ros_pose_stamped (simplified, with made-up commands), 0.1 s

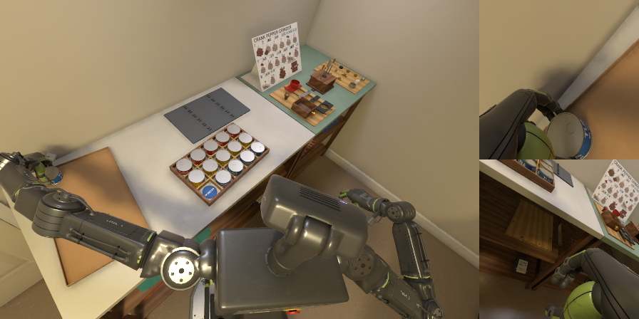R 275 -397 35, 7 5 -100, 92 38 8, 28, tips 15 25 124, 24 68 125, 6 69 125, -10 40 66, -22 39 59. L 425 773 43, -1 0 -100, -92 -38 1, 59, tips 15 -9 124, 24 -84 125, 6 -83 125, -10 -41 58, -21 -40 52. Base. Camera -90 165 851, 59 -14 -80, -7 -99 12
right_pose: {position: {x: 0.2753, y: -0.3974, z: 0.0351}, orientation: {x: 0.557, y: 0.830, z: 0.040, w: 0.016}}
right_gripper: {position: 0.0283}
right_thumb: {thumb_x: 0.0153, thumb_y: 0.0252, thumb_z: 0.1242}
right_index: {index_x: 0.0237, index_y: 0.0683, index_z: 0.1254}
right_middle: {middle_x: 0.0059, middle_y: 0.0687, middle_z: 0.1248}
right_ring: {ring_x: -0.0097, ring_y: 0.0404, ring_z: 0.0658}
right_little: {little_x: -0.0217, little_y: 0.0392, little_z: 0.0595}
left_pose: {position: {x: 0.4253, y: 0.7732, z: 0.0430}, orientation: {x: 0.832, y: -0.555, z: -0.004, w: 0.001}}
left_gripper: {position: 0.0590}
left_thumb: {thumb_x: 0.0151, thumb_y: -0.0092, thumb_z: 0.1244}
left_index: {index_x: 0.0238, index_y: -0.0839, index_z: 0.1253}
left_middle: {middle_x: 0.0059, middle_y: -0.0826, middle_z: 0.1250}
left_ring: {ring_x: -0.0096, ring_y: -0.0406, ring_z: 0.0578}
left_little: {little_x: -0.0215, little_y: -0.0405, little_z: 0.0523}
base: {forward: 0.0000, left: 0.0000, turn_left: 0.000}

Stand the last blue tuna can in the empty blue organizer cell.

right_pose: {position: {x: 0.2752, y: -0.3974, z: 0.0352}, orientation: {x: 0.557, y: 0.830, z: 0.041, w: 0.016}}
right_gripper: {position: 0.0284}
right_thumb: {thumb_x: 0.0150, thumb_y: 0.0249, thumb_z: 0.1239}
right_index: {index_x: 0.0238, index_y: 0.0687, index_z: 0.1251}
right_middle: {middle_x: 0.0059, middle_y: 0.0688, middle_z: 0.1248}
right_ring: {ring_x: -0.0098, ring_y: 0.0401, ring_z: 0.0654}
right_little: {little_x: -0.0216, little_y: 0.0393, little_z: 0.0595}
left_pose: {position: {x: 0.4255, y: 0.7705, z: 0.0539}, orientation: {x: 0.832, y: -0.555, z: -0.004, w: 0.001}}
left_gripper: {position: 0.0438}
left_thumb: {thumb_x: 0.0162, thumb_y: -0.0274, thumb_z: 0.1225}
left_index: {index_x: 0.0229, index_y: -0.0736, index_z: 0.1245}
left_middle: {middle_x: 0.0060, middle_y: -0.0742, middle_z: 0.1234}
left_ring: {ring_x: -0.0097, ring_y: -0.0408, ring_z: 0.0575}
left_little: {little_x: -0.0212, little_y: -0.0406, little_z: 0.0521}
